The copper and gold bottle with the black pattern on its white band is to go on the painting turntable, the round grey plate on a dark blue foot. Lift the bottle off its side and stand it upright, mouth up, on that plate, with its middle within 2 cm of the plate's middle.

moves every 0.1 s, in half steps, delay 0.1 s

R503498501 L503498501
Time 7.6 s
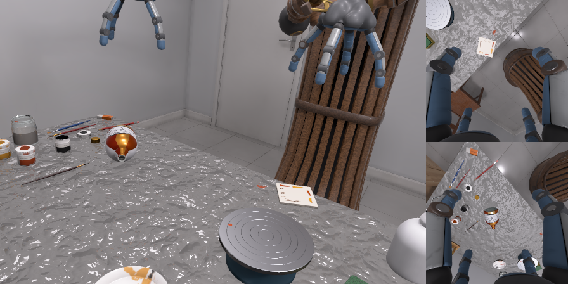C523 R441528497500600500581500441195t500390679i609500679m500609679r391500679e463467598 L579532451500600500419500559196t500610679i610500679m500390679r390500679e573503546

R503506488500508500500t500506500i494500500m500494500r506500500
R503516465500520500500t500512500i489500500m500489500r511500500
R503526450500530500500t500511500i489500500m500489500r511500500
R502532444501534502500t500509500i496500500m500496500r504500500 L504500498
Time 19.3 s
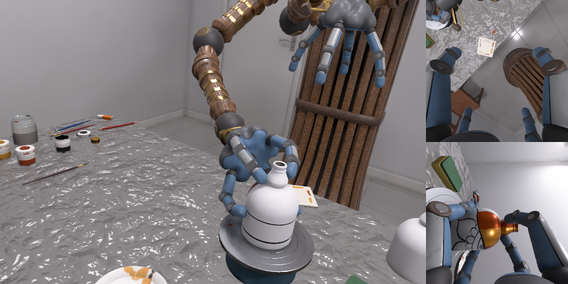C523 R529572370520500402429431486084t500423679i536499679m497527677r430502679e499529533 L579532451500600500419500559196t500610679i610500679m500390679r390500679e574503546

R503504501
R504506500t499522498i471510485r528483494
R504508500
R503496501
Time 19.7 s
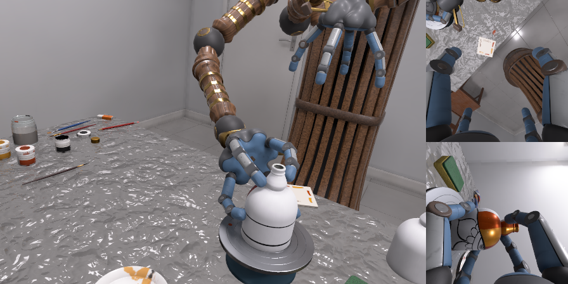C523 R529573370520500402429431486084t500423679i537500679m496527677r430502679e499529532 L579532451500600500419500559196t500610679i610500679m500390679r390500679e574503546

hold
hold
hold
hold
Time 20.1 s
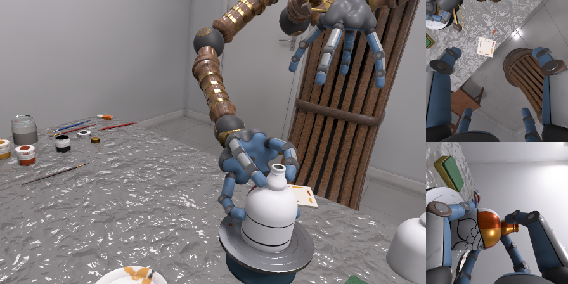C523 R529573370520500402429431486084t500423679i537500679m496527677r430502679e499529532 L579532451500600500419500559196t500610679i610500679m500390679r390500679e574503546

hold
R504498500t499515499i479504491m511487494r520488497
Rt500504500i494502498m504496499r506496500
Rt500499500i501500500m500501500r499500500
Rt500499500i501501500r499500500
Rt500499500i502501500m501502500r499499500
Rt500498500i502501500m502502500r498499500
Rt500494500i509501500m503510500r494498500
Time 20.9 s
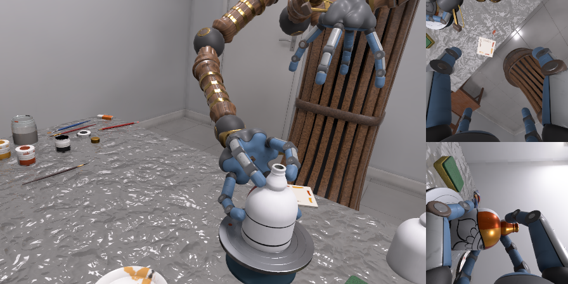C523 R529573370520500402429431486089t500420679i539499679m495529677r427503679e499529532 L579532451500600500419500559196t500610679i610500679m500390679r390500679e574503546

Rt500487500i519501500m504525501r487497500
Rt500483500i528500500m504536501r483497500
Rt500486500i534500500m502537501r483499500
R504498503t500486500i536500499m501536500r484500499
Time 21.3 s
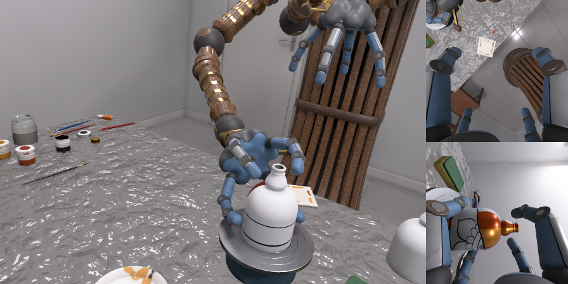C523 R529573370520500402429431486132t500405679i560500679m499556679r413500679e499529532 L579532451500600500419500559196t500610679i610500679m500390679r390500679e574503546

Rt500488500i529500499m500532500r487500499
R503498501t500497501m500522500r493500500
Rt500499500r498500500
R503498505t500502500r502500500
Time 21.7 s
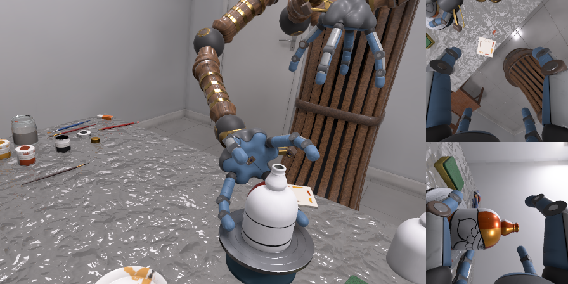C523 R529573370520500402429431486178t500393679i592500679m500590679r399500679e499529533 L579532451500600500419500559196t500610679i610500679m500390679r390500679e574503546

R499498521t500501499r504500500
R494498538t500503500r504500500
R488496553t500504500r504500500
R486496562t500504500
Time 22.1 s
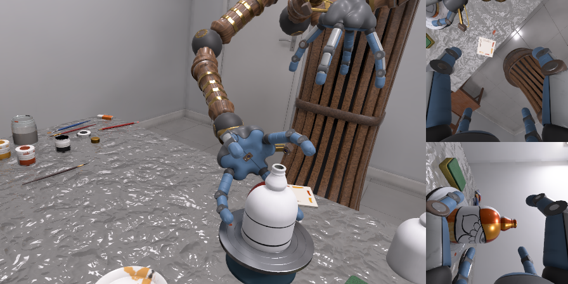C523 R528573376519500402429431486178t500396679i594500679m500594679r403500679e498530538 L579532451500600500419500559196t500610679i610500679m500390679r390500679e574503546

R481494571t500504500
R477490576t500504500e463490567
R470488576t500504500e460478564
R464486573t500504500e460472559
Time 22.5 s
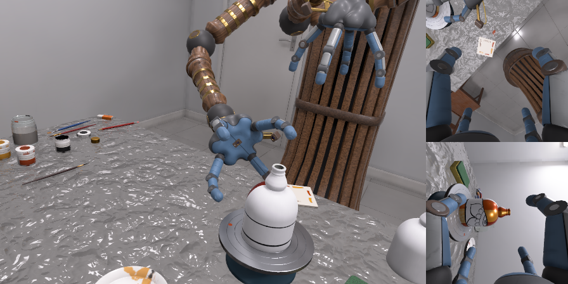C523 R523572392519500402429431486172t500402679i594500679m500594679r405500679e492532554 L579532451500600500419500559196t500610679i610500679m500390679r390500679e574503546

R461484566e459464553
R461484557e460460541
R462482545
R469482533
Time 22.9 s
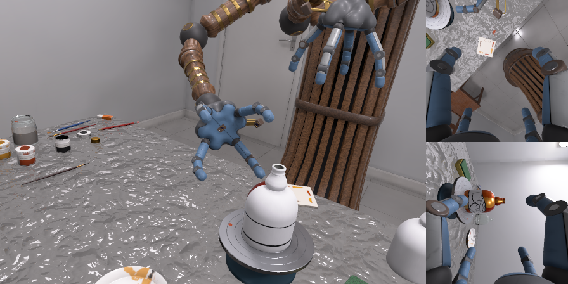C523 R515569404519500402429431486169t500405679i594500679m500594679r405500679e485527567 L579532451500600500419500559196t500610679i610500679m500390679r390500679e574503546

R484490517
hold
hold
hold
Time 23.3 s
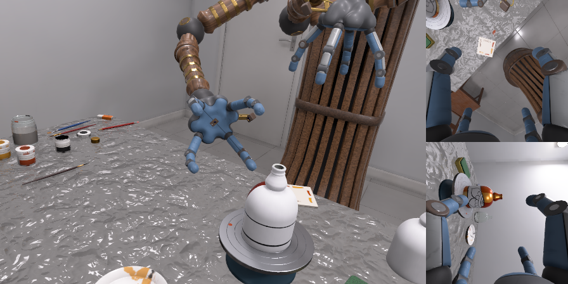C523 R510567409520500402429431486169t500405679i594500679m500594679r405500679e481523571 L579532451500600500419500559196t500610679i610500679m500390679r390500679e573503546

hold
hold
hold
hold
